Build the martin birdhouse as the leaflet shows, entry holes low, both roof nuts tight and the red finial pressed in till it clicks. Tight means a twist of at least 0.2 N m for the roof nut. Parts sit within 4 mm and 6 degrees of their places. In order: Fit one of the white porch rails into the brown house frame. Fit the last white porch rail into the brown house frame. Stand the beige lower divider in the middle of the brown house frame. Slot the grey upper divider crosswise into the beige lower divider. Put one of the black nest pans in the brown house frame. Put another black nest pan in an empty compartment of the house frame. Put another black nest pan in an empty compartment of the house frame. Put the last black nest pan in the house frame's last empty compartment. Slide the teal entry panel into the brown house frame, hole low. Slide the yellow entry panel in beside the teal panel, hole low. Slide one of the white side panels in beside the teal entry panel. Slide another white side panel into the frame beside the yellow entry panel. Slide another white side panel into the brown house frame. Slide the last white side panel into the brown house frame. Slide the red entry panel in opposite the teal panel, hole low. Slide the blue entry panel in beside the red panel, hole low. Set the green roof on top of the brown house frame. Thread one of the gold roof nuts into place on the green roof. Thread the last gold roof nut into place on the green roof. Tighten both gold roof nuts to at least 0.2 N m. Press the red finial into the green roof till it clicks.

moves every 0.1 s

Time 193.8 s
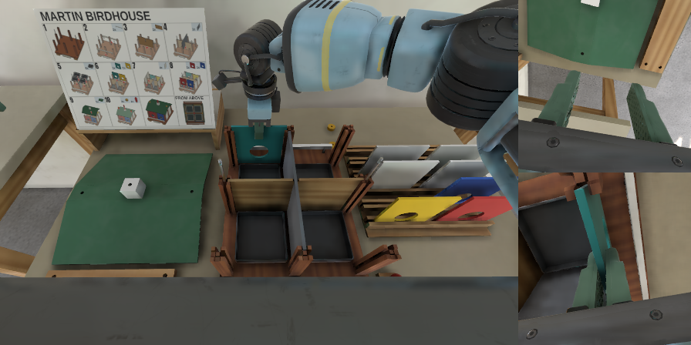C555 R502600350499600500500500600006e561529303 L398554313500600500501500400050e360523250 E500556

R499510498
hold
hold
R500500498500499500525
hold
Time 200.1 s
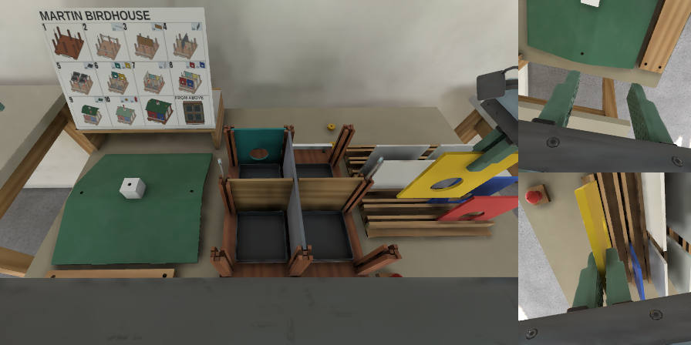C555 R592571305499600500500500600006e641525247 L398554312500600500501500400050e360523250 E500556

R477460519
R469469526
R464479530e472474536
R460489532
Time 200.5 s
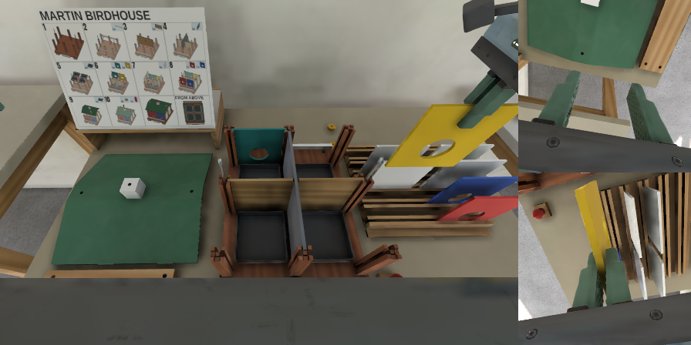C555 R579557316500600499501501600006e631513261 L398553312499600500501500400050e360523250 E500556

R459495533
R459499534
R459501534
R459501533e461493531
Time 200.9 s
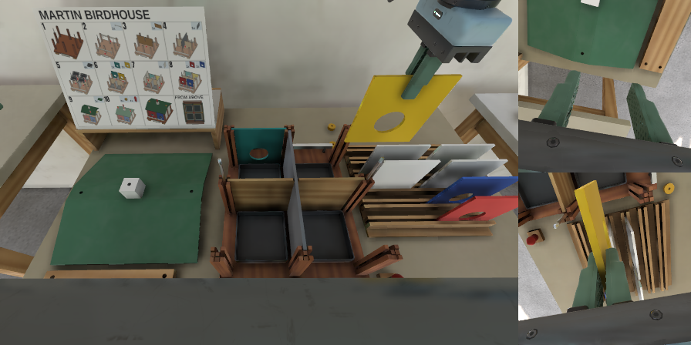C555 R562555331500600499501501600006e615508278 L398553312499600500501500400050e360523250 E500556

R459500533e458493528
R461501532501499500500
R464503530
R473510523
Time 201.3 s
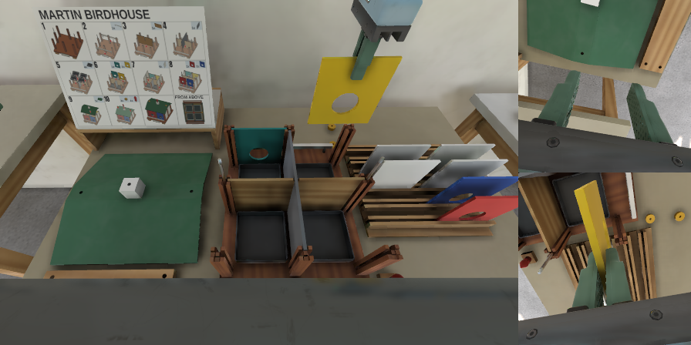C555 R545555345500600499500501600006e596507290 L398553312499600500501500400050e360523250 E500556

R484517514
R494513506
hold
hold
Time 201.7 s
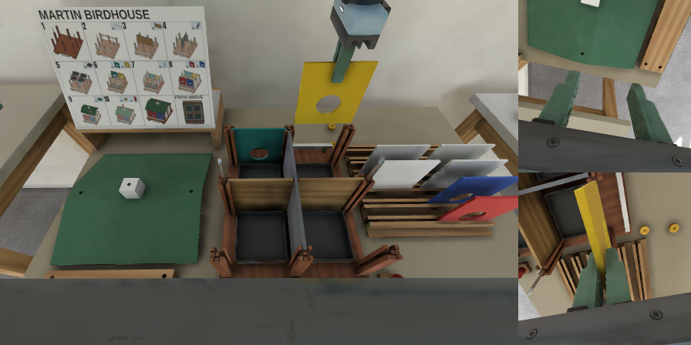C555 R540560349500600500500500600006e591509293 L398553312499600500501500400050e360523250 E500556

hold
R499505500
R499510500499500501500
R499510500
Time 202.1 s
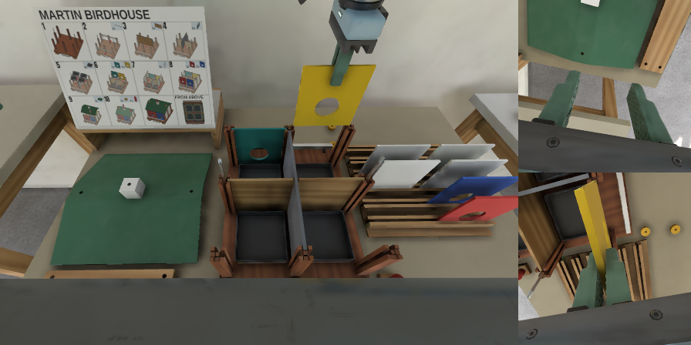C555 R540562349500600500500500600006e592510293 L398553312500600500501500400050e360523250 E500556

R500507500
R500507500
R500509500
R500515500
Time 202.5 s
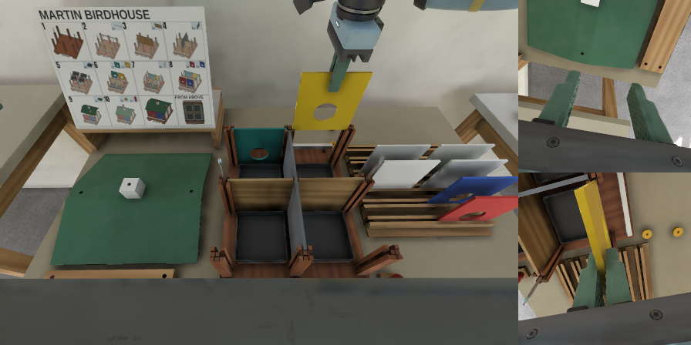C555 R540566349499600500500500600006e592512294 L398553312500600500501500400050e360523250 E500556

R500522500500500500500
R500531500e503511502
R500538500e502515504
R499541499e501516504
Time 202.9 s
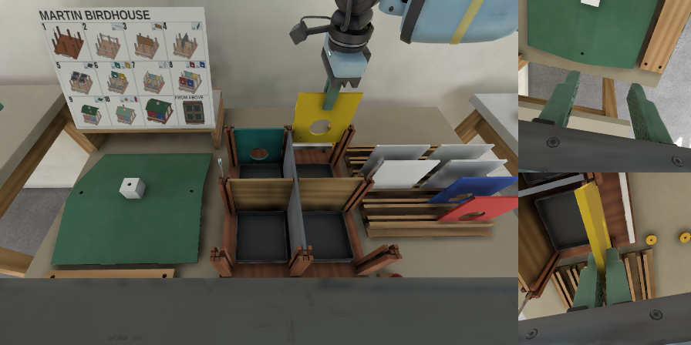C555 R540579349499600500500500600006e593518295 L398553312500600500501500400050e360523250 E500556

R499542499
R500539499
R500535499
R500528499
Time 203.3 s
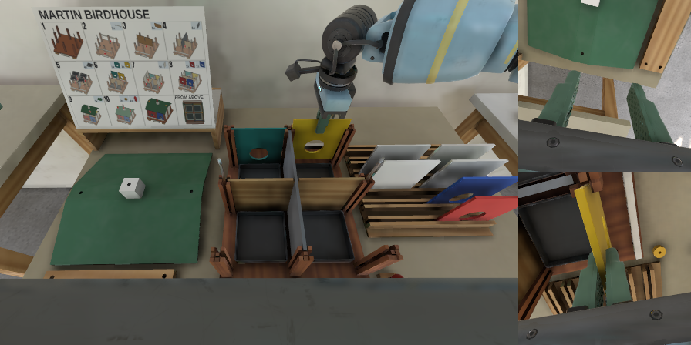C555 R540596349499600500500500600006e593525297 L398553312500600500501500400050e360523250 E500556

R499519499
R499510499
hold
hold
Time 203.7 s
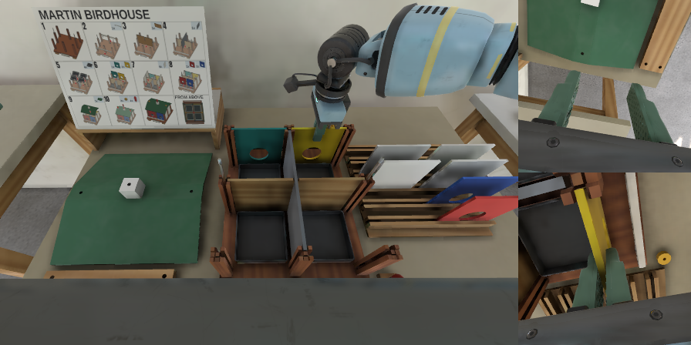C555 R539602349499600500500500600006e592528297 L398553312500600500501500400050e360523250 E500556

R500500499500500500525
hold
hold
hold
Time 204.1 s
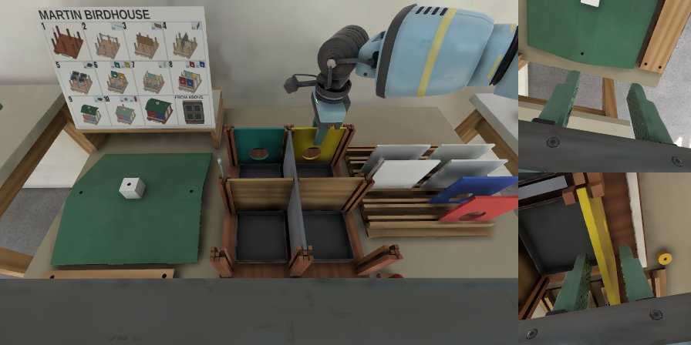C555 R539602349499600500500500600031e592528297 L398553312500600500501500400050e360523250 E500556

R500492500
R500478500
R507468500
R520466498
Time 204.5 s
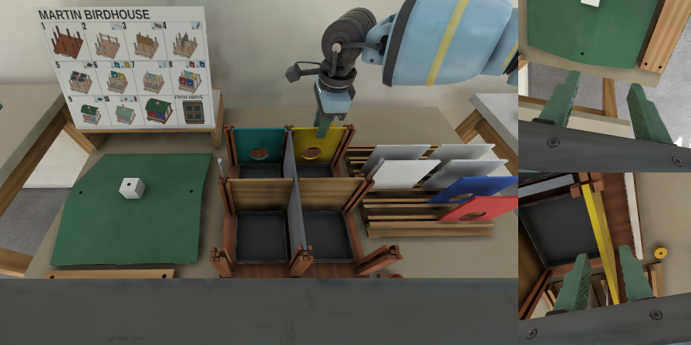C555 R541594349499600500500500600031e594524296 L398553312500600500501500400050e360523250 E500556

R534474496
R545488494e532492482
R552498494e535497479
R553500494e535501478
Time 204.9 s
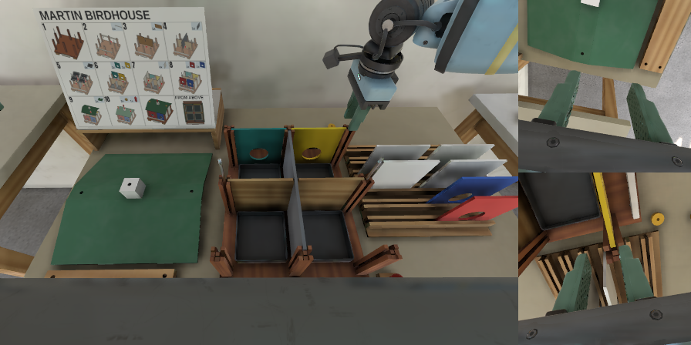C555 R556587347499600500500500600031e608521288 L398553312500600500501500400050e360523250 E500556

R552501493e532503477
R553500493
R552500494500499499500
R551504494
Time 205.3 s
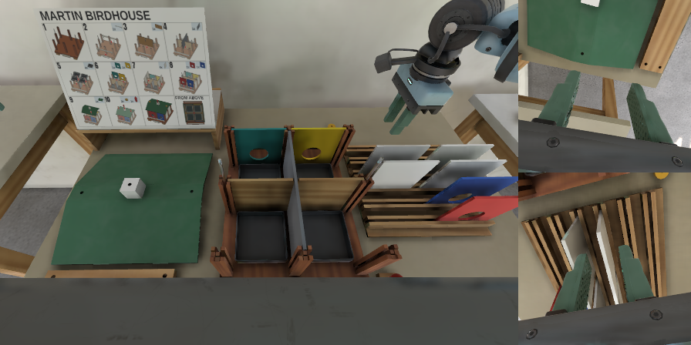C555 R582588343499600500500500600031e621523278 L398554312500600500501500400050e360523250 E500556

R540510495
R524520497
R511520499
hold
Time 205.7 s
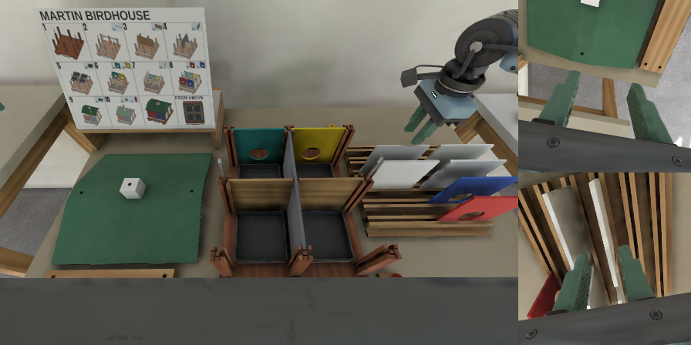C555 R594594341499600500499500600031e626527273 L398554312500600500501500400050e360523250 E500556

R500501500
hold
hold
R500513500
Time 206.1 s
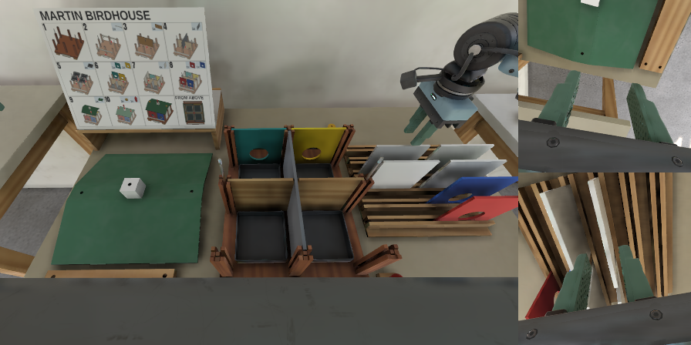C555 R594595341499600500499500600031e626527273 L398553312500600500501500400050e360523250 E500556

R499526500e498508504
R500531500e497508505
R500529500
R500524500
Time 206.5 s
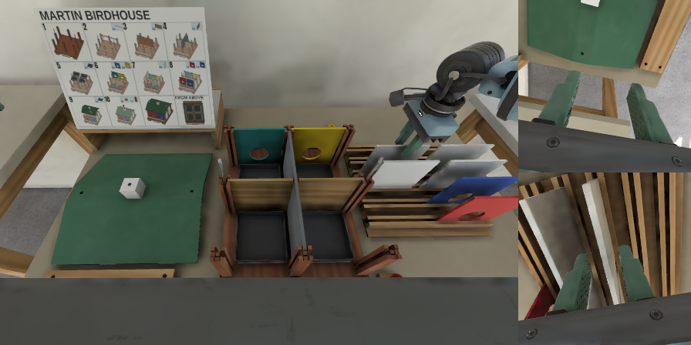C555 R594605341500600500500500600031e625531275 L398553312500600500501500400050e360523250 E500556

R500517500500501500500
R500508501
hold
hold
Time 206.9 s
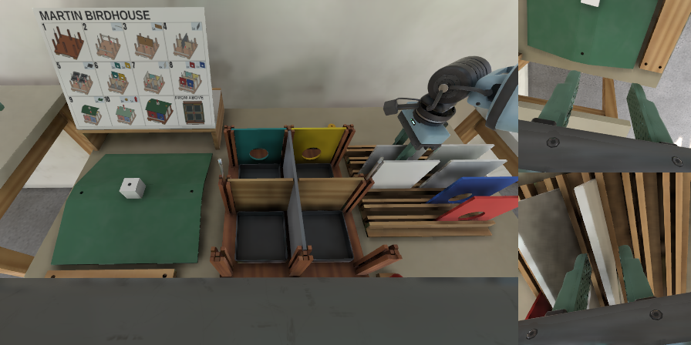C555 R594611341500600500500500600031e625533276 L398553312500600500501500400050e360523250 E500556

R500500500501500500470
hold
hold
hold
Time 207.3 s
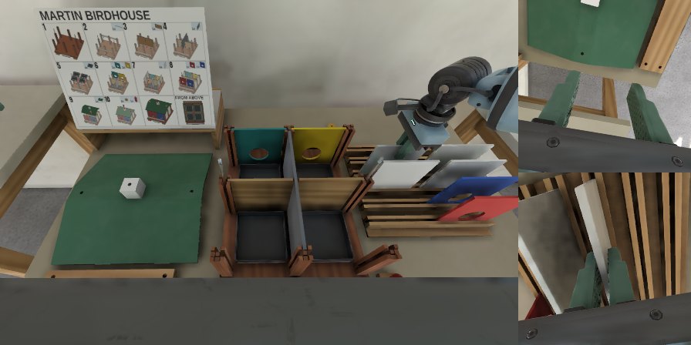C555 R594612341500600500500500600006e625533276 L398553312500600500501500400050e360523250 E500556

hold
hold
R500497500
R500485500
R500471500
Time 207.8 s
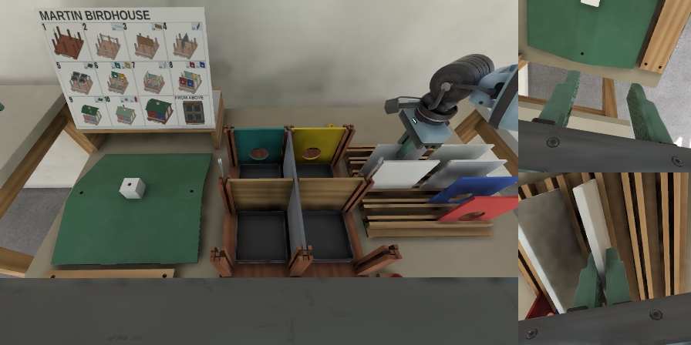C555 R594609341500600501500499600006e625532275 L398553312500600500501500400050e360523250 E500556

R500459499
R500452500
R500448500e499478496 Le500500500
R501448500
